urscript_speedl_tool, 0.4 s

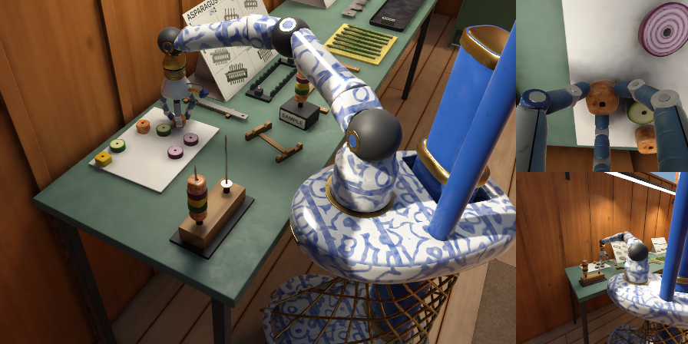R -208 843 1146, 0 100 1, -80 0 -59, 33, tips 0 -24 146, 22 12 146, -21 12 146. Base. Camera 1676, 2 68 74, 100 -3 0

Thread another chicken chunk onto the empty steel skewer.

speedl(in_tool([0.002, 0.000, -0.054, 0.00, 0.00, 0.00]), a=5)
rq_move(223)
set_thumb([0.000, 0.000, 0.000])
set_index([0.000, 0.000, 0.000])
set_middle([0.000, 0.000, 0.000])
set_base([0.000, 0.000, 0.000])
